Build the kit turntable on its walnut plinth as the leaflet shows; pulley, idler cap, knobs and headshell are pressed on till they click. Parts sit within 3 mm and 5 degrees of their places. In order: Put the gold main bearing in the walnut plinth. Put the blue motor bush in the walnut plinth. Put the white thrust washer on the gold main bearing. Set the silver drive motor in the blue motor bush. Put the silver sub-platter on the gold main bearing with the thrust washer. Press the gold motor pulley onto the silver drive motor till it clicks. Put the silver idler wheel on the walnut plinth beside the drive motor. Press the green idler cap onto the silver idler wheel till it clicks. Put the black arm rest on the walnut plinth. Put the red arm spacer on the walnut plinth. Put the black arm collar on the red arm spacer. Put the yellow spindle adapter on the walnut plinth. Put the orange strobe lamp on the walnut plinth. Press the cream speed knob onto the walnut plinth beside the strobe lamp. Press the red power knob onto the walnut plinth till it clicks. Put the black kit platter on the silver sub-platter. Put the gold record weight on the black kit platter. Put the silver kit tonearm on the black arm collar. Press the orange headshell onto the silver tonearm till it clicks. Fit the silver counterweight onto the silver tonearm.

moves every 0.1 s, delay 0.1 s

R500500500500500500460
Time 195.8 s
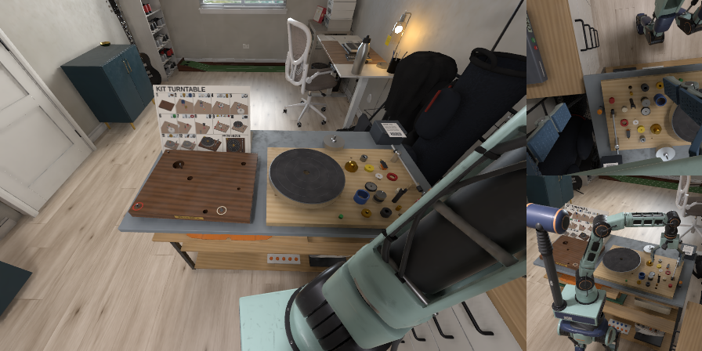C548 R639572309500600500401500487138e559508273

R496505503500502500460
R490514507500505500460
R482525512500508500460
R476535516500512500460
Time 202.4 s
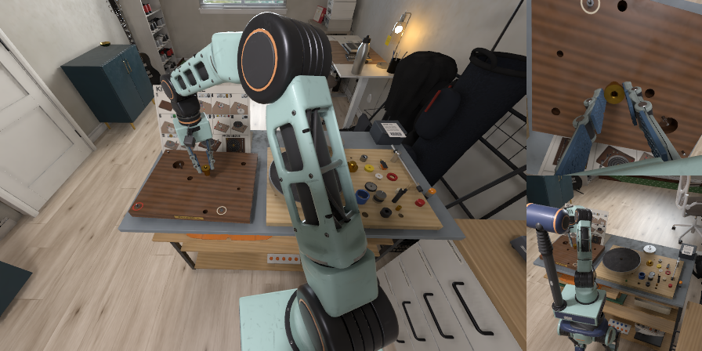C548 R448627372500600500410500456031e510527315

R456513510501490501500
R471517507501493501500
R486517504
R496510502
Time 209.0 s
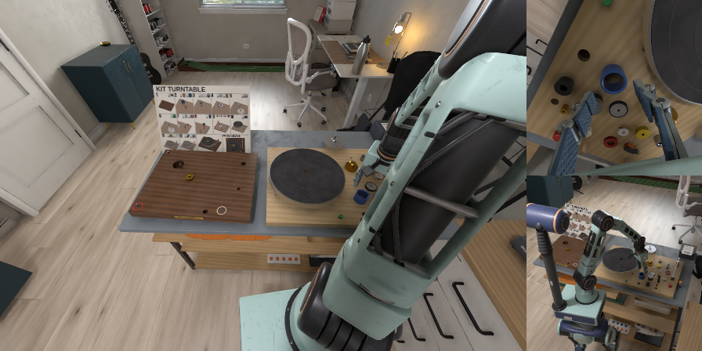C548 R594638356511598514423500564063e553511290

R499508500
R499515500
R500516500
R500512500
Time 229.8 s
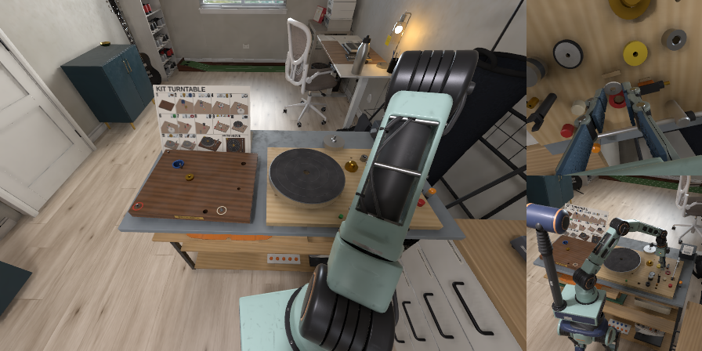C548 R625641384517598500502499600028e564537322

R464482499501488499500e483474482
R450489499502484499500e478472478
R443494498502482499500
R440498498502481499500
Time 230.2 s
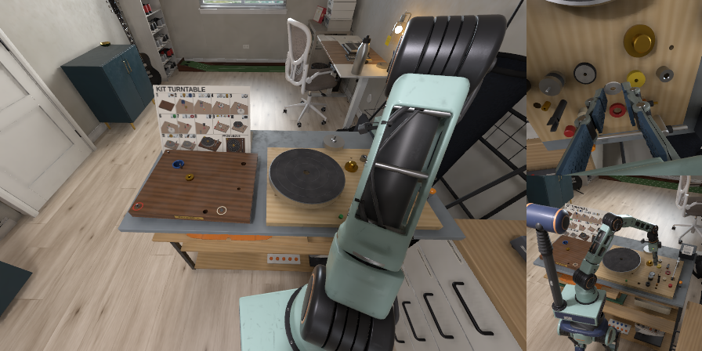C548 R608635383518598506483497599028e557526314

R439498498502480499500
R439499498502480499500
R438499498502480500500
R439499498502481500500
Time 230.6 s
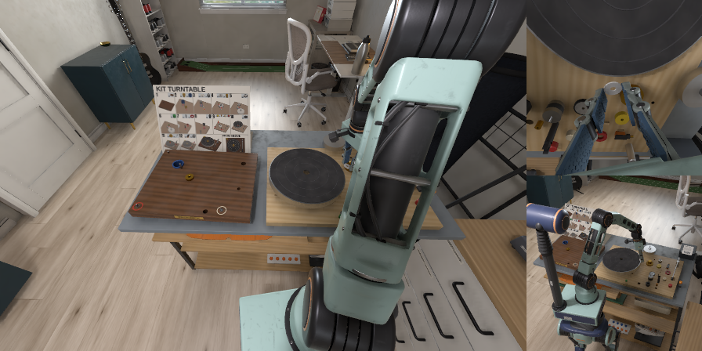C548 R582634382518597515455494589028e545517305

R439498498502481499500
R438498498502480499500
R438499498502480499500
R440499498502481499500
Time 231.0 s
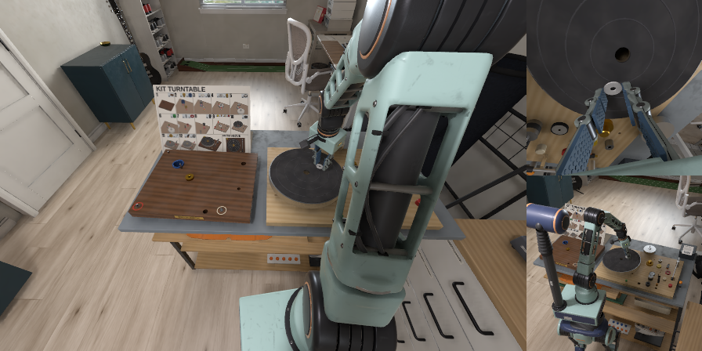C548 R555633381514596524430493571028e537512297

R439499498502481499500
R438499498502480500500
R438499498503480500500
R439499498502481499500
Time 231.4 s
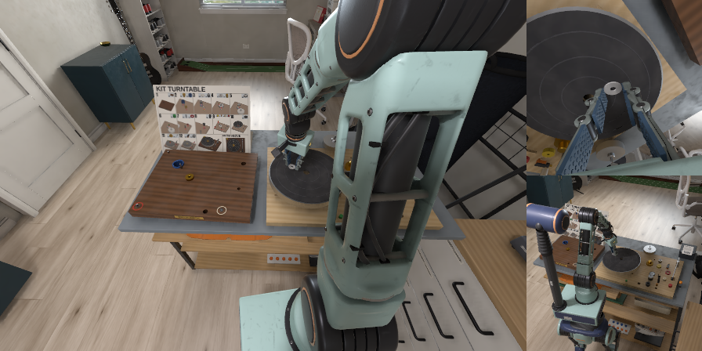C548 R528633380508595530413492548028e531510293

R439498498502480499500
R438499498502480499500
R439499498503480499500
R438499498503480499500
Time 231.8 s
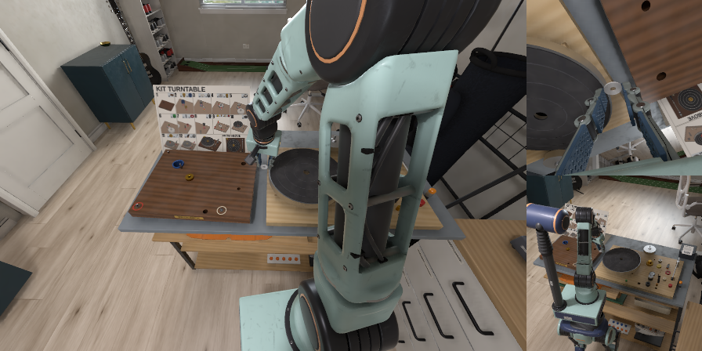C548 R501632379501594535402493520028e525510292

R438499498503480500500e490504508
R439499498503481500500
R439499498502481499500
R438499498502480499500
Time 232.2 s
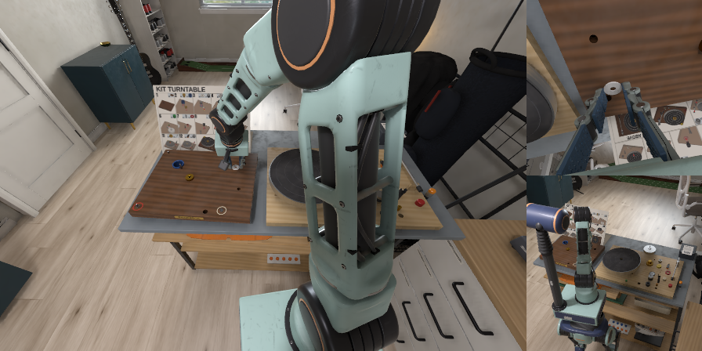C548 R474632378492592537401495490028e519512295

R439499498503480499500
R440500497503480500500
R440502497503481500500
R448508498503483499500
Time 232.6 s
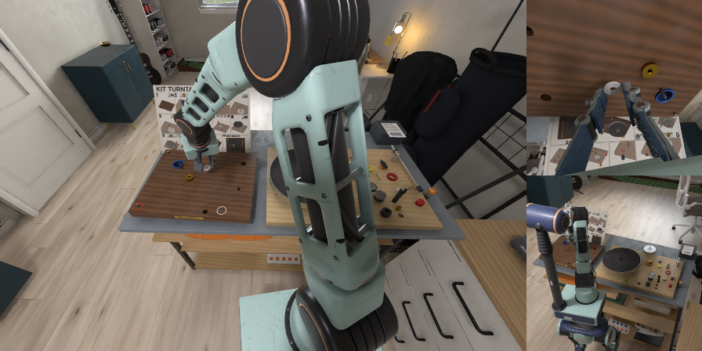C548 R447632377482591537408498461028e512517301

R458514498502486500500
R474518499501491500500
R488517500
R497510500501499501500
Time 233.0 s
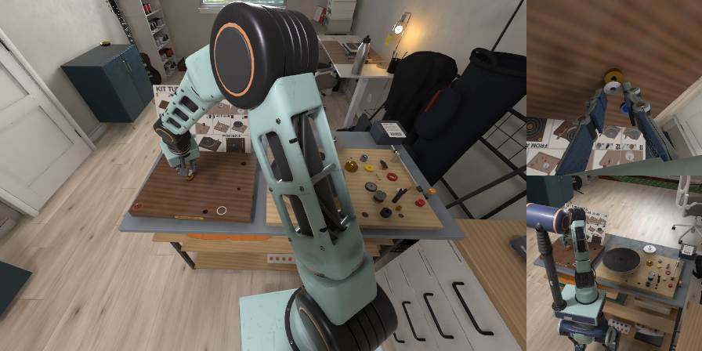C548 R432638376477591535416500446028e504523307

R500503500
hold
hold
hold
R500502500
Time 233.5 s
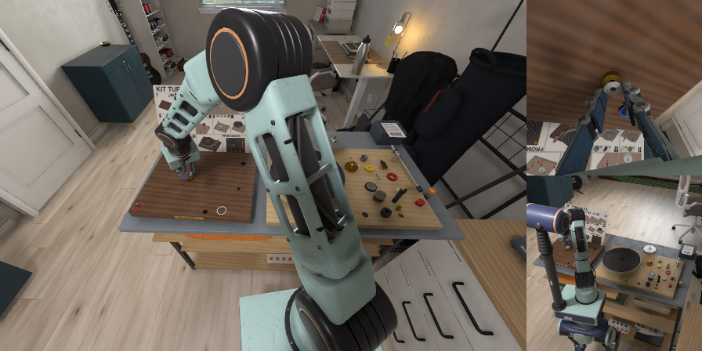C548 R431640376477590536416500445028e503524307

R500505500
R500506500
R500506500
R500506500
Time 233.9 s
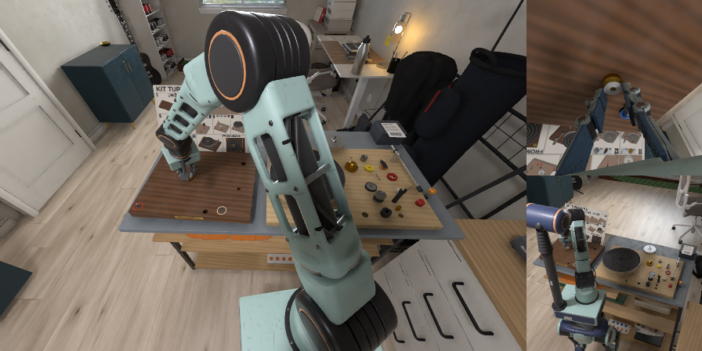C548 R431641376477590536416500445028e502525308

hold
hold
R500502500499500500515
R500502500499500500509
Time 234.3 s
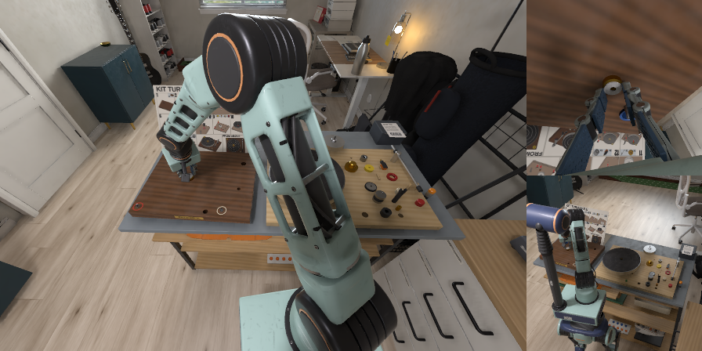C548 R431642377476590536416500445028e501525308

hold
R500499500
R500489500
R502481500
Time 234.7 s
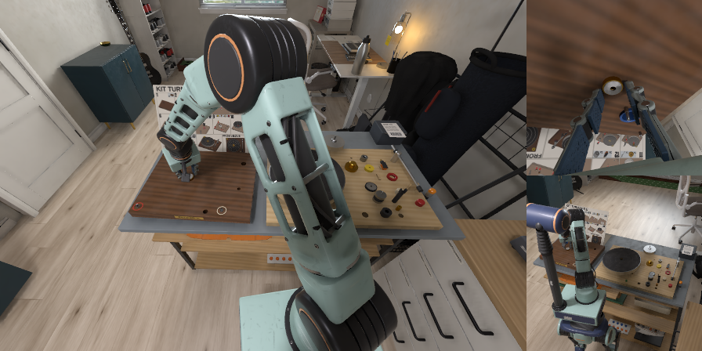C548 R431642376477591535416500445037e502525308

R507481500500501500500
R515485499500503500487
R530490496499506500500
R545493495499509500500
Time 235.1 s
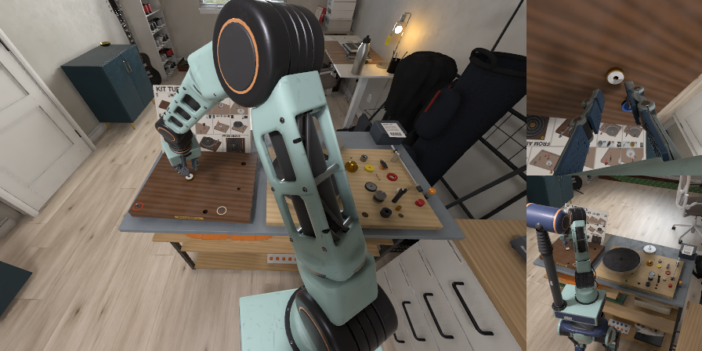C548 R434635376477591536415499447036e506521305

R555495494498511500500
R560497493498512500500
R563498492498513499500
R564498492497513499500
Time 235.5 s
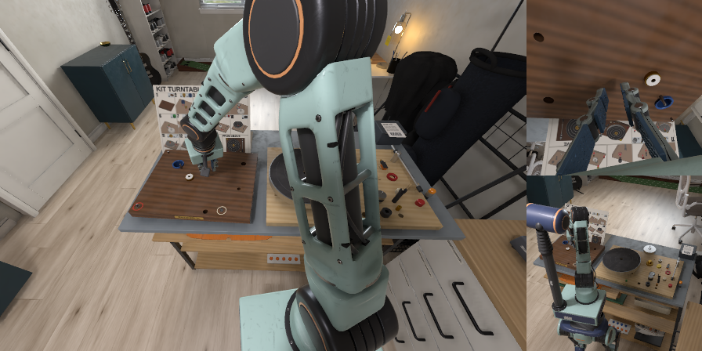C548 R460633373483591537407498463024e517512295

R563498493497513500500
R563498493498513500500
R563498492498513499500
R563498493497513499500
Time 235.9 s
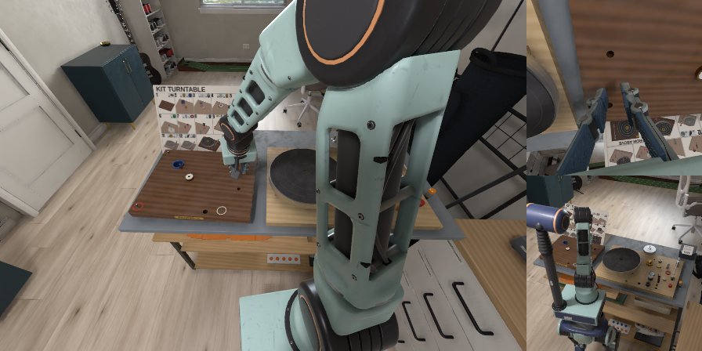C548 R484632370489592537402497479024e525509288

R563499493497513499500
R563498493498513499500
R563498493498513499500
R563498493498513499500
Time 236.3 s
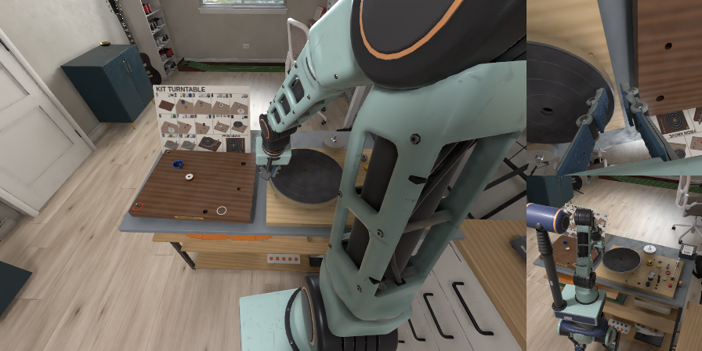C548 R515631367497593536400497501024e532506279

R563498492498513499500
R564497492498513499500
R563498492497513500500
R563498493498513500500
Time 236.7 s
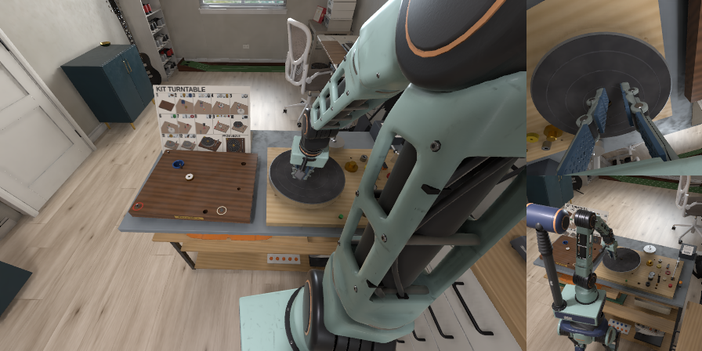C548 R539630364503594533402497518024e535505276

R564498493498513499500
R563498492498513499500
R563498492498513499500
R564498492498513499500
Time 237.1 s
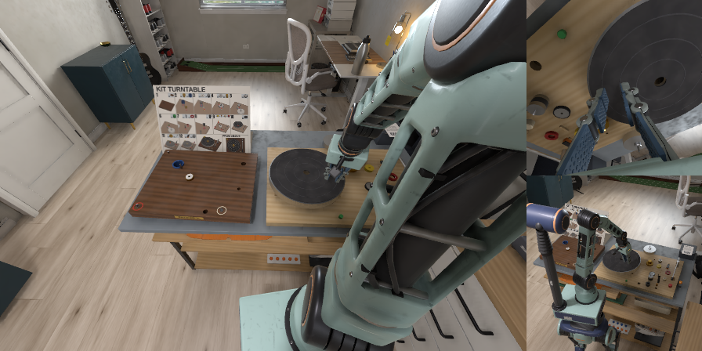C548 R567629361508595529407497536024e540506277

R563499493498512499500e519505511
R562500493498512499500
R557502493498512499500
R548506494498511499500
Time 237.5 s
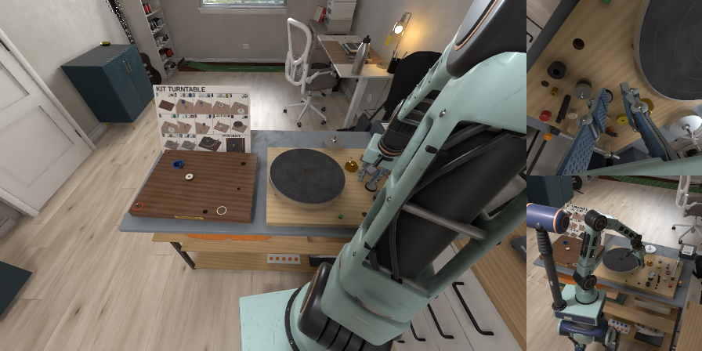C548 R594629357513596524415498553024e548508282

R533511496499507499500
R519513498500504499500
R508508499
hold
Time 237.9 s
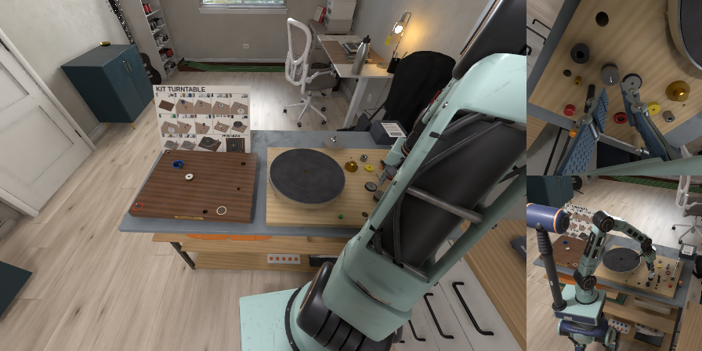C548 R610633356516597521422500563024e555511288

hold
hold
R499507500
R499514500
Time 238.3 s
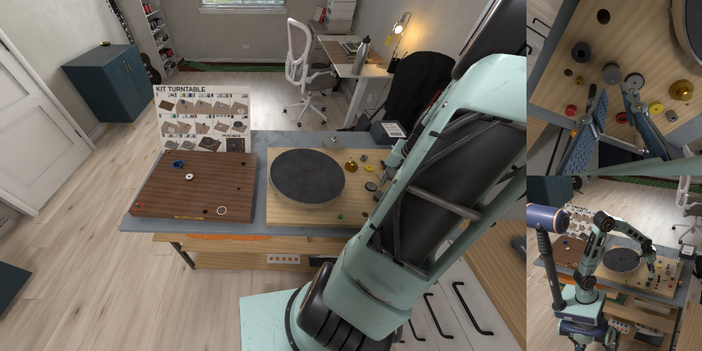C548 R610633355517596521422500563024e555511288

R500517500
R500515500
R500511500
R499509500
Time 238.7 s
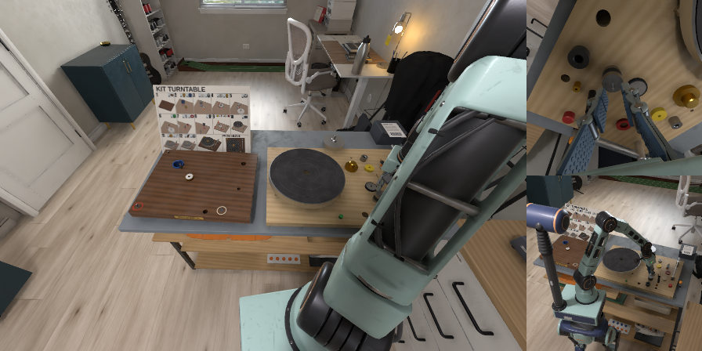C548 R610640356517596521422500563024e557513292

R500505500
hold
hold
R500500500500500500476
hold
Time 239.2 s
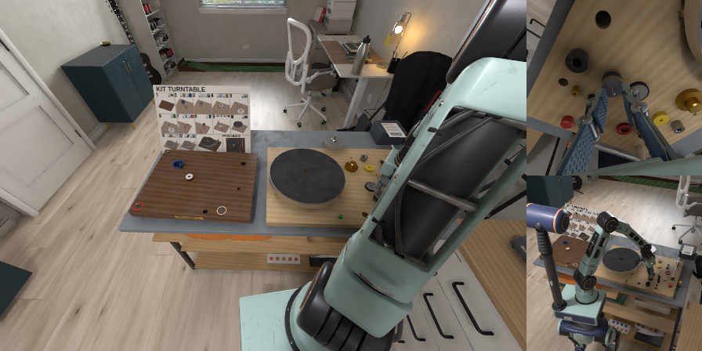C548 R610642356517596521422500563024e558514293

hold
hold
hold
hold
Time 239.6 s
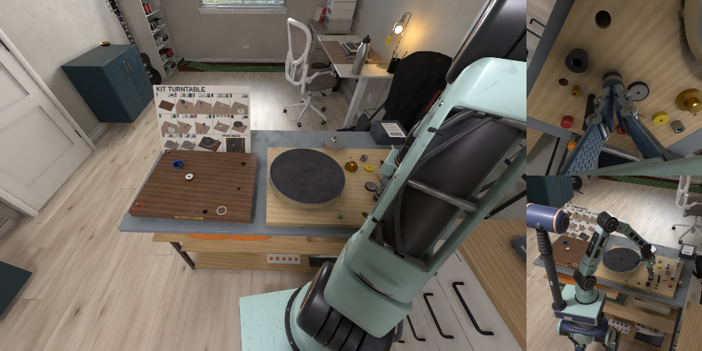C548 R610642356517596521422500563004e558514293

hold
hold
R500490500
R500478501
R498470502
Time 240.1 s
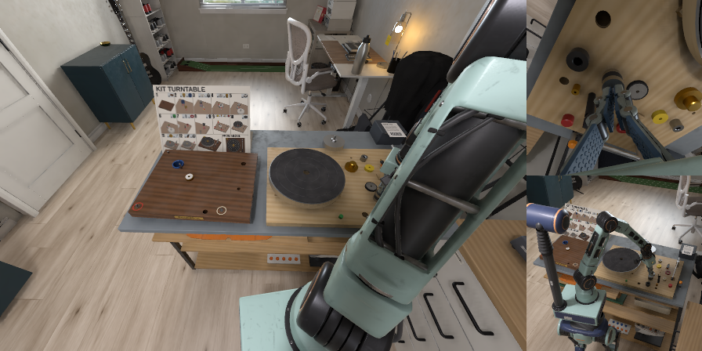C548 R610639355517596521422500563003e557513292

R492470502500498500500
R478475505500495500500
R463481508500493500500
R450489510499491500500
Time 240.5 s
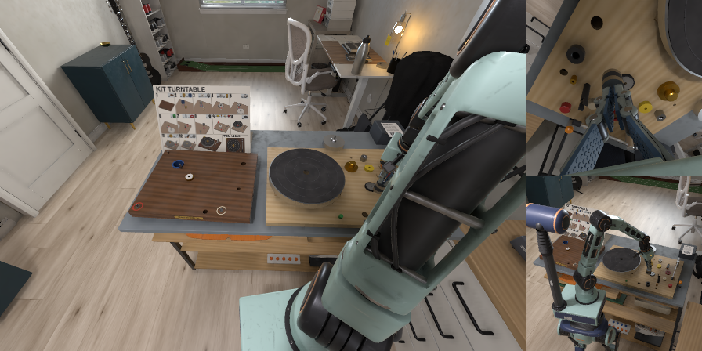C548 R603628357516596522419500559003e551509286

R442494512500489500500
R438497513500489500500
R439497513500489501500
R439497513500489501500
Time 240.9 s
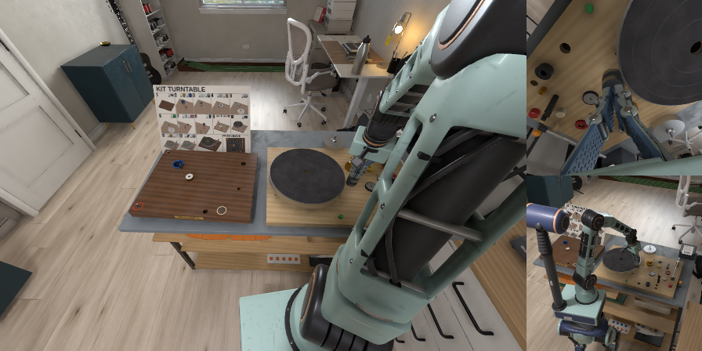C548 R579625362513596524411501546003e543507281

R439498513500488501500
R438498513500488501500
R438498513500489501500
R439497513500489501500
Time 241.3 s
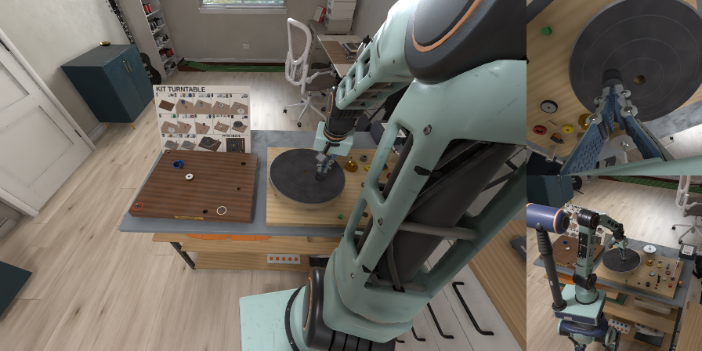C548 R548624368508596525404501528003e537506279

R439497513500488501500
R439498513500488500500
R438498513500489500500
R439498512500489501500
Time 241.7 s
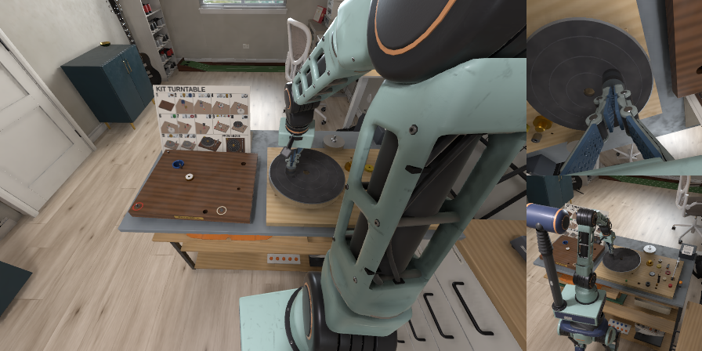C548 R525623373505596526401501513003e534507283

R439497513500488501500
R439497513500488501500
R438497513501489501500e490509521
R439498512501489501500e489510522
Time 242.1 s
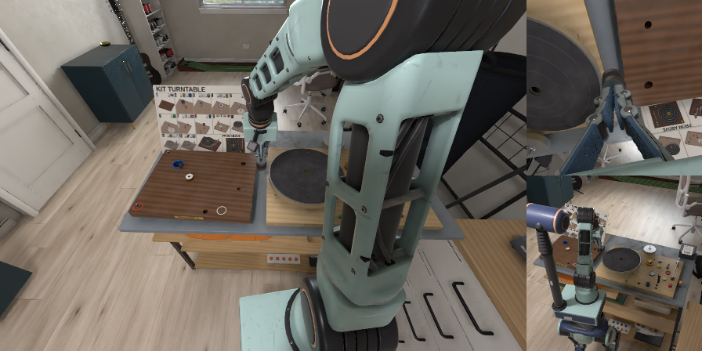C548 R498622379500597526400501496003e528509290

R440497513500488501500
R439498513500488501500
R439498513501489501500
R439497512501489501500
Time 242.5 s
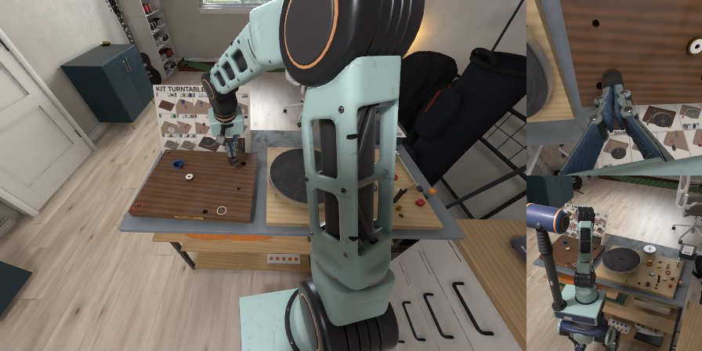C548 R471622384495597525402500479003e522515301

R438497513501488501500
R438498513501488501500
R438498513501489501500
R439498513501489501500
